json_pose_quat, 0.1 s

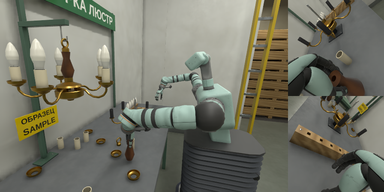R 462 -439 121, 0 0 -100, 50 87 0, 46, tips 13 10 105, 20 68 105, 5 68 106. L 472 377 98, 0 0 -100, -47 88 0, 18, tips 13 -24 104, 20 -55 105, 5 -53 105. Base. Camera 246 972 498, 25 -94 -24, -96 -26 2
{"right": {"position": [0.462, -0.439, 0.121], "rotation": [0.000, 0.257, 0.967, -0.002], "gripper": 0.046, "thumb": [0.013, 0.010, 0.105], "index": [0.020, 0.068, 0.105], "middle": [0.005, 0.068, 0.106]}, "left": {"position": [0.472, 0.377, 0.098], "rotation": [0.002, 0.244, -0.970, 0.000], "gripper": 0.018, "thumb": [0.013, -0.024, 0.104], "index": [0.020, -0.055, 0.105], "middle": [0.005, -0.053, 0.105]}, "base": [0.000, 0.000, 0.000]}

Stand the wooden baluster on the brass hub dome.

{"right": {"thumb": [0.012, 0.009, 0.105], "middle": [0.005, 0.069, 0.106]}, "left": {"position": [0.472, 0.377, 0.107], "gripper": 0.003, "thumb": [0.014, -0.036, 0.100], "index": [0.019, -0.047, 0.103], "middle": [0.005, -0.048, 0.103]}}
